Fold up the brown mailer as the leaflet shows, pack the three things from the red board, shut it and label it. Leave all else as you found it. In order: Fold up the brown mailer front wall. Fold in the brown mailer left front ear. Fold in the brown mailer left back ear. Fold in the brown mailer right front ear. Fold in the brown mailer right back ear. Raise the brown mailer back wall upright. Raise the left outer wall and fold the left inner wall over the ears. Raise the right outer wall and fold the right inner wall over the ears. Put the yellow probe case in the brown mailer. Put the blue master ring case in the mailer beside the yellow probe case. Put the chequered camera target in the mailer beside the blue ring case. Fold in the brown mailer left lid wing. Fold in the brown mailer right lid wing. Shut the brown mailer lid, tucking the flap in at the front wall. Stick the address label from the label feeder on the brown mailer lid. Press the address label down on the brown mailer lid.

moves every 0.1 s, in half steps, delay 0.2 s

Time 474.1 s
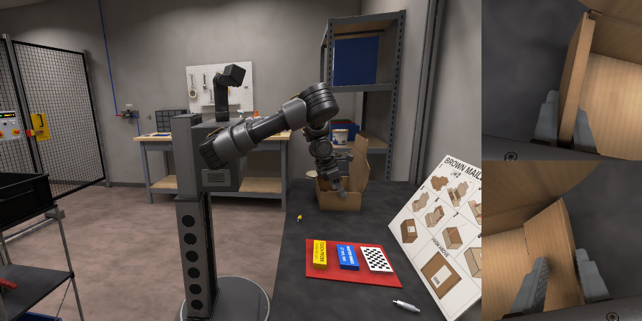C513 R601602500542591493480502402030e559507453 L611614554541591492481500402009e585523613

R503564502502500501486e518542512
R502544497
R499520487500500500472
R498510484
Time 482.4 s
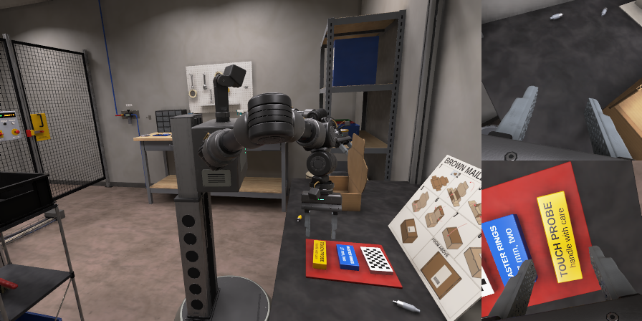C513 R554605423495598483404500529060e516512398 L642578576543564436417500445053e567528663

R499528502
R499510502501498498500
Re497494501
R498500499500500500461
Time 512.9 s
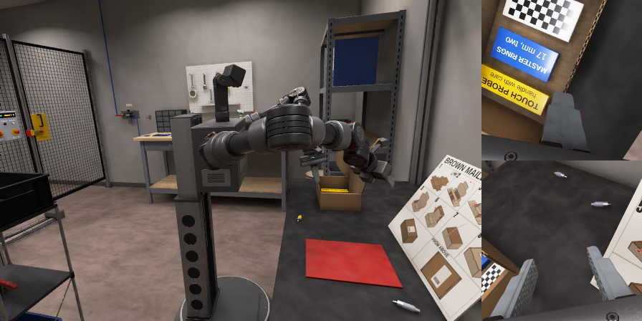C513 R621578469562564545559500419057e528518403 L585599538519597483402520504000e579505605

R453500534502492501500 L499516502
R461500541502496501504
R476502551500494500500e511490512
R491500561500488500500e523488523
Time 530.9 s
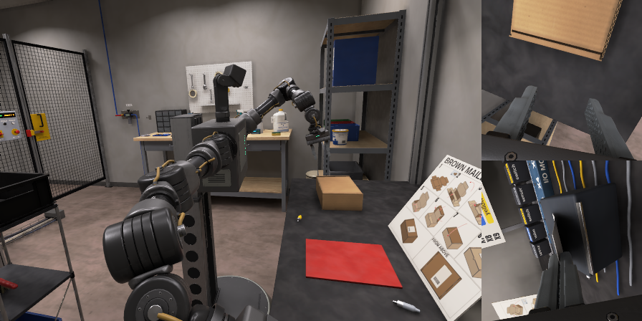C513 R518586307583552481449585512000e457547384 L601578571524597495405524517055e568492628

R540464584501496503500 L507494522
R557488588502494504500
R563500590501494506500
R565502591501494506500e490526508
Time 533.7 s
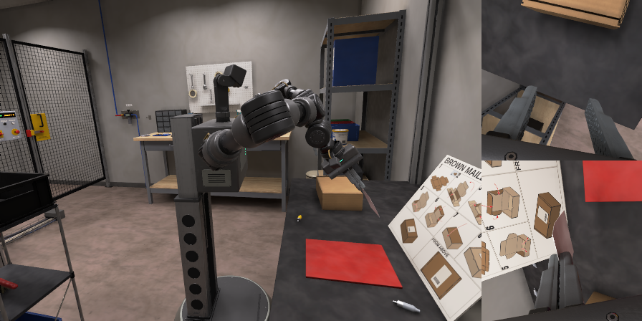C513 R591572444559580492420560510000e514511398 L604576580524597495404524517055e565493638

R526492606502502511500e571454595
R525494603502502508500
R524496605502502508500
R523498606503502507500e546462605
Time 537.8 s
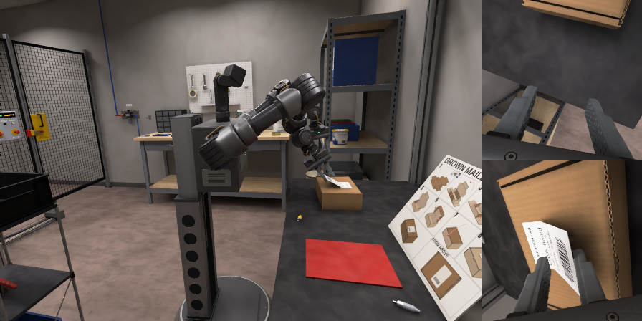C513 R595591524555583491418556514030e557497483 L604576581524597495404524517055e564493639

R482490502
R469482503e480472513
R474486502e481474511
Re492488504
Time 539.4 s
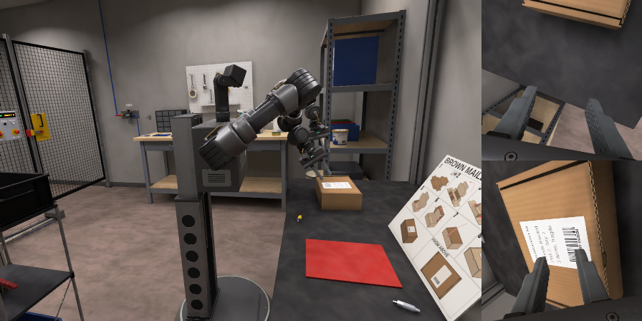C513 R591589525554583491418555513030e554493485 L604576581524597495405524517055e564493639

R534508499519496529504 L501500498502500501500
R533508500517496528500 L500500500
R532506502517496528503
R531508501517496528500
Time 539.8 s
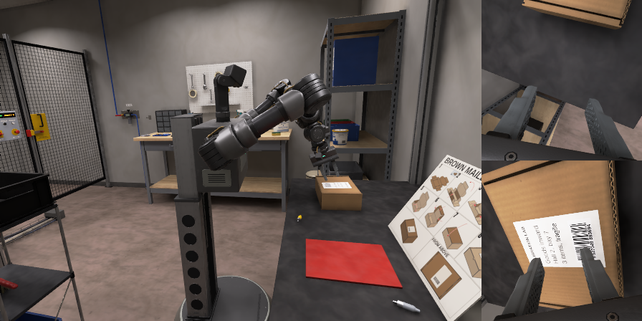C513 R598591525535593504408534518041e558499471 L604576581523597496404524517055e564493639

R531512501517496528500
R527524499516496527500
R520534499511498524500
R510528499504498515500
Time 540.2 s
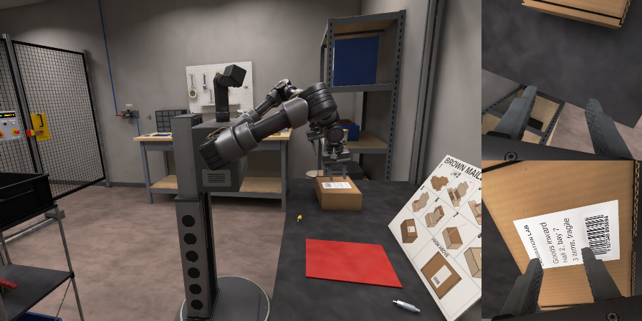C513 R605593525515598516402512518044e561506464 L604576581523597496404524517055e565493638

R502518501501500506503
R499512502
R497512501
R500512500
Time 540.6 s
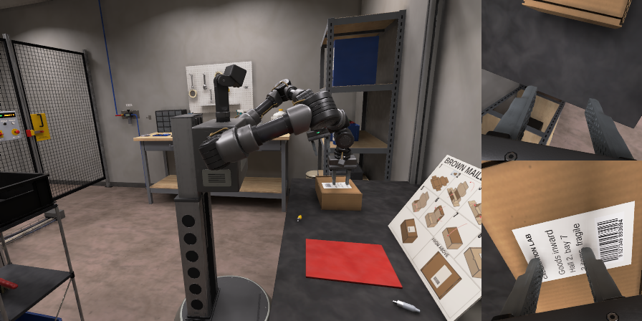C513 R606598525505598520401502517046e564513465 L604576581523597496404524517055e565493638

R500510500
R498496499
R494484501e493482500
R482486502
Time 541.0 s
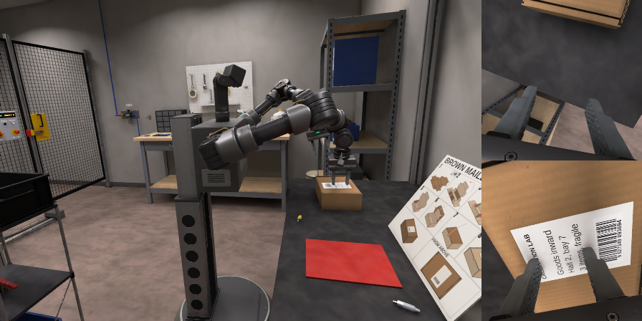C513 R606598525506598520402503517047e564513464 L604576581524597496404524517055e565493638

R471498505
R476510503
R492514502
R500516500
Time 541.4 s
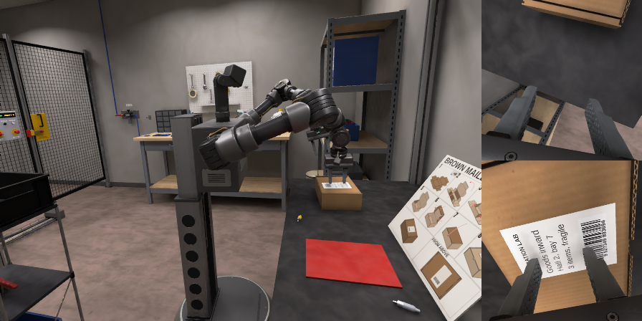C513 R602597526506598520402502517047e563511463 L604576581523597496404524517055e565493638

R500514500
hold
R500510500
R497498501
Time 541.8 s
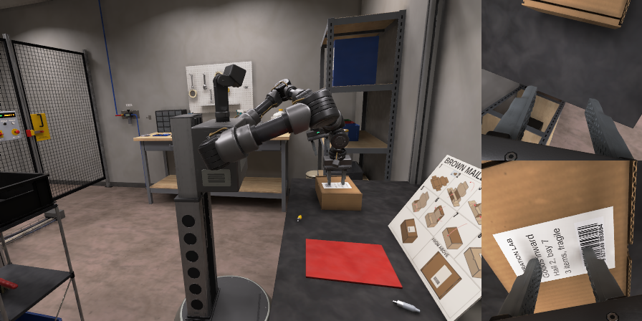C513 R602598526506598520402503517047e563512463 L604576581524597496404524517055e565493638

R494484501
R482486502
R471498505
R476510503
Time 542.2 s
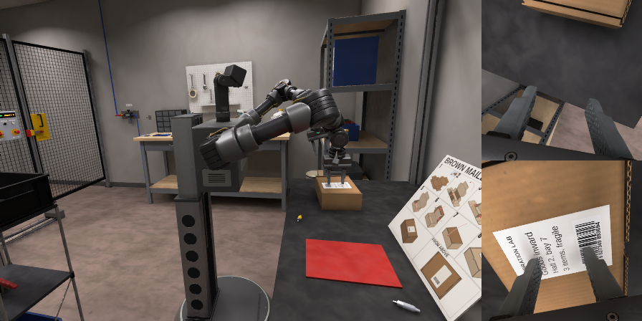C513 R601597526506598520402502517047e563511463 L604576581523597496404524517055e565493638

R492514502
R500514500
R500512500
R500512500
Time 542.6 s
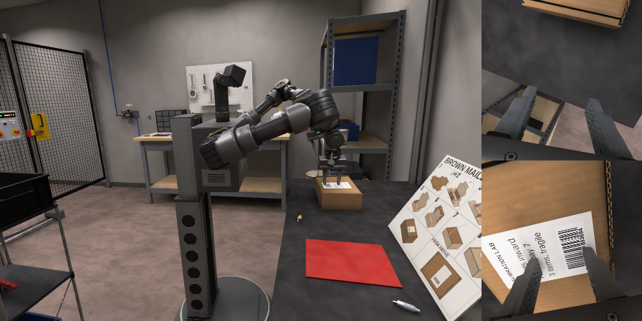C513 R597599526506598520402502517047e563511461 L604576581523597496404524517055e565493638

hold
hold
R501472496
R497432486502498501504e476452489
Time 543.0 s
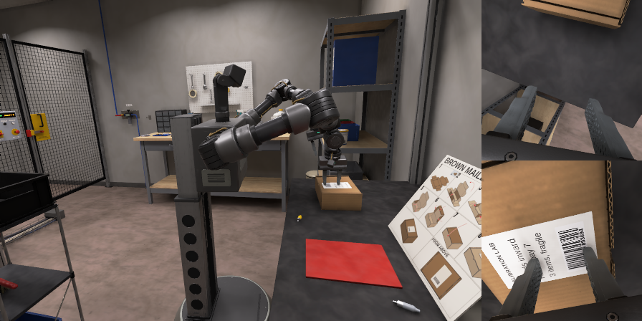C513 R597599526506598520402503517047e563512461 L604576581524597496404524517055e565493638

R495418461
R487432433500500500507
R485456414
R486474405499500502506
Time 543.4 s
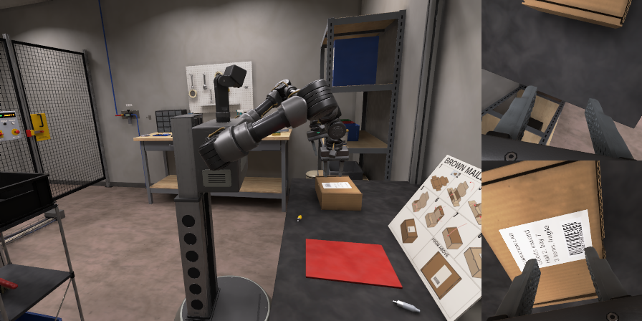C513 R596586521506598520401502517055e559504458 L604576581523597496404524517055e565493638

R487482400
R484482401500500500504e455486422
R483480400
R481478401500500500505
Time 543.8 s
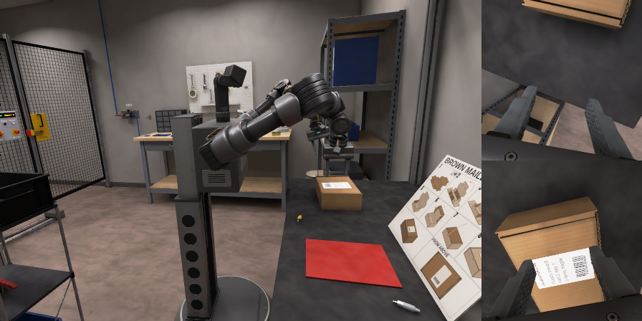C513 R593580500506598520401502517065e551500441 L604576581523597496404524517055e565493638

R484480401
R486484409 L500500500
R491490441
hold
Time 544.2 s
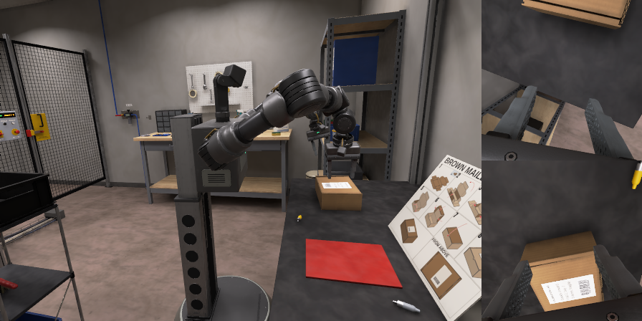C513 R589576480506598521401503517070e540499425 L604576581523597496404524517055e565493638

R500498500
hold
hold
hold
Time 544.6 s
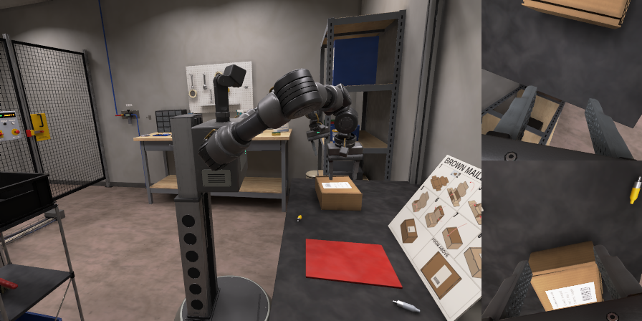C513 R589575475506598520401502517070e536499421 L604576581523597496404524517055e565493638

R501500498
hold
hold
R500502500
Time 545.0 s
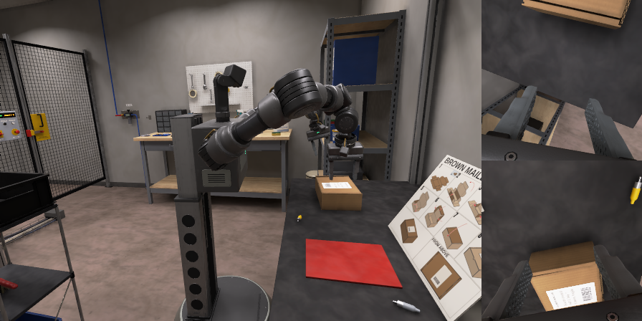C513 R589575474506598520401502517070e536499421 L604576581523597496404524517055e565493638

hold
hold
hold
hold
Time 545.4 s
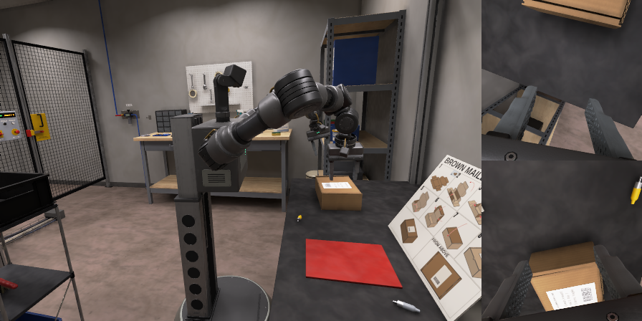C513 R589575474506598520401502517070e536499421 L604576581523597496404524517055e565493638

hold
hold
hold
hold
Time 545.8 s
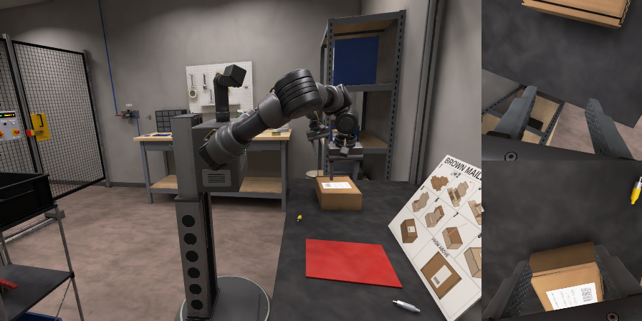C513 R589575474506598520401502517070e536499421 L604576581523597496404524517055e565493638

hold
hold
hold
hold
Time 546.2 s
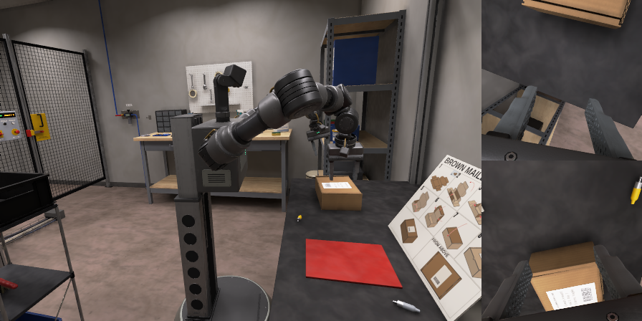C513 R589575474506598520401502517070e536499421 L604576581523597496404524517055e565493638

done
